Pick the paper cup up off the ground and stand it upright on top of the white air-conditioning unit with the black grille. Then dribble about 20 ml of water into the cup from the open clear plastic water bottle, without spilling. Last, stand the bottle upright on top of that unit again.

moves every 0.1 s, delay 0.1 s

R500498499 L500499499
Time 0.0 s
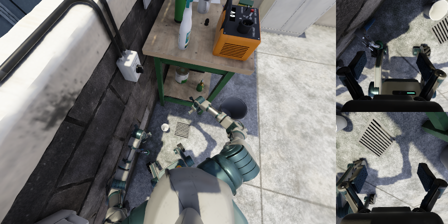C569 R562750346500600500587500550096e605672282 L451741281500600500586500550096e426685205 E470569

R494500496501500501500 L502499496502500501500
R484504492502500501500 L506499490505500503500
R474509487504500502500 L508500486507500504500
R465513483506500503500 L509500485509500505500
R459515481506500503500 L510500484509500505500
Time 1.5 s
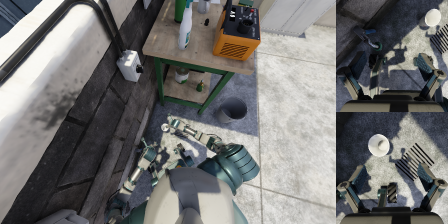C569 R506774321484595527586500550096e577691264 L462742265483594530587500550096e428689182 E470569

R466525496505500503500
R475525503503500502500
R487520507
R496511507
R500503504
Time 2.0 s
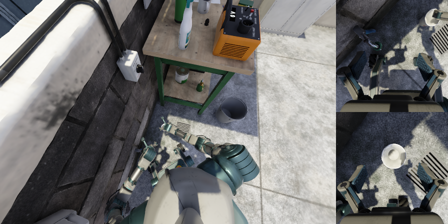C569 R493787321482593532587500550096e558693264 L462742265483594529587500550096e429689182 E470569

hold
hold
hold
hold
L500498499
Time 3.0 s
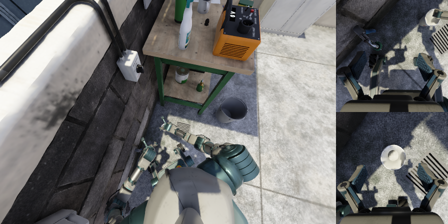C569 R493787321481593532587500550096e557693264 L462741265483594529587500550096e429689182 E470569

R501502499 L501502499e505505498
R502510497e497511496 L502509498e516515491
R502519496499500499500e495520492 L502518497499499499500e525525487
R501524496e493524492 L502523498e528530487
R501526499e492524494 L501526499e528528488
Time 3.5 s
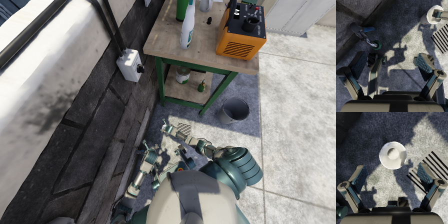C569 R496788315482593531587500550096e559691258 L465742259484595528586500550096e438689173 E470569

R500521500e495523495 L500521499e522525491
R500517500e498523495 L500517499e518523494
R499517501e497523495 L500518501e521523494
R498516502e495523495 L499518502501500501500e524523495
R498510504501500501500e498523494 L499512502e525522495
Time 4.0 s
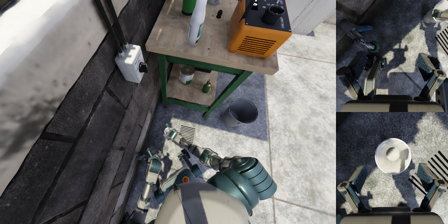C569 R504785302482593531586500550096e564689242 L473739246484595528586500550096e458688155 E470569

R498502506502500501500e498516494 L499503503502500501500e525515497
R498497504 L499498502e517505498
hold
hold
hold
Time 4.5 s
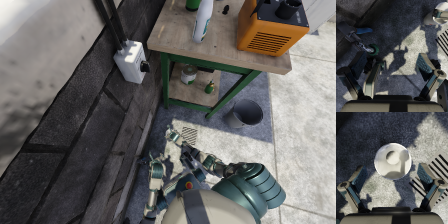C569 R506780299481593533586500550096e567689234 L475734242483594530586500550096e470687148 E470569

R500507499
R501514500
R500516503
R499514504
R498513505
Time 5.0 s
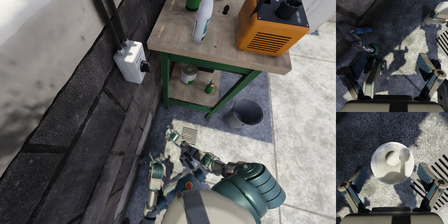C569 R506786300481593533587500550096e564689236 L475734242483594530586500550096e470687148 E470569

R498513504
R497512504
R498511504
R499506503
hold
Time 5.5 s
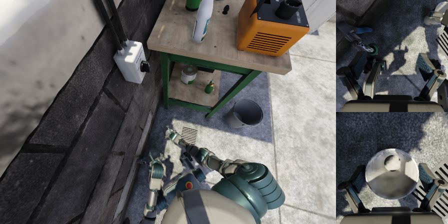C569 R505794302481593533587500550096e555686244 L475734242483594530586500550096e471687147 E470569

hold
R501498499500500500482
hold
hold
hold
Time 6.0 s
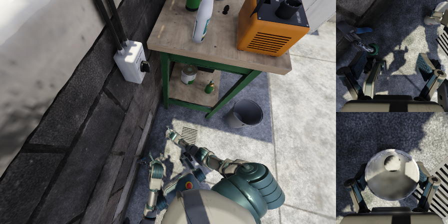C569 R504794302481593533587500550080e554686245 L475734242483594530586500550096e471687148 E470569

hold
hold
R500497499
R502489496
R504479494
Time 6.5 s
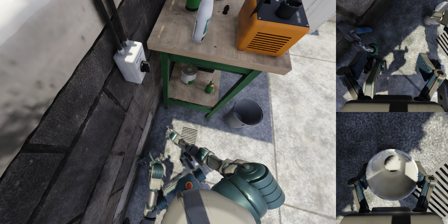C569 R505793302481593533587500550078e555686245 L475735242483594530586500550096e471687147 E470569

R506470490
R508463488
R509456487
R511452489
R512451493
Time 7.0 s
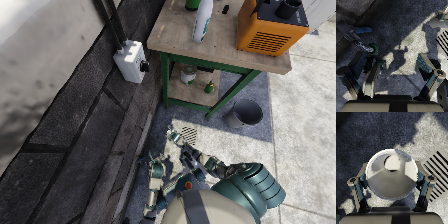C569 R508774296481593533586500550078e570690230 L475735242483594530586500550096e470687148 E470569

R512451496
R512450498
R513450500
R512450500
R512450500
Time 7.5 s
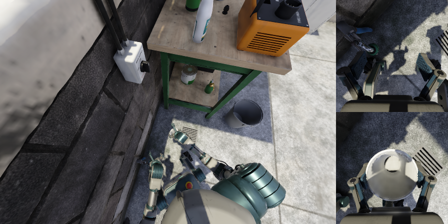C569 R515747295481593533586500550078e582689222 L475735242483594530586500550096e470687148 E470569

R513450500e512498504
R513451500
R512450500
R512451500
R511455500
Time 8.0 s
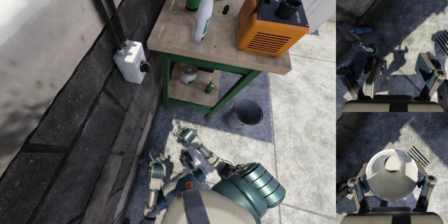C569 R522720294481593533586500550078e589688223 L475735242483594530586500550096e470687148 E470569

R510461500
R508470500
R505479500
R502488500
hold
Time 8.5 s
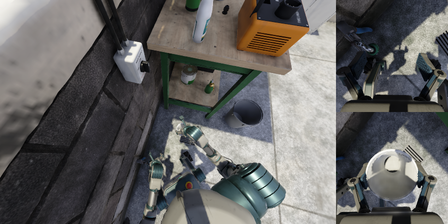C569 R526704294481593533586500550078e589688227 L475735242483594530586500550096e470687148 E470569

hold
hold
E504499
E518497
E538493
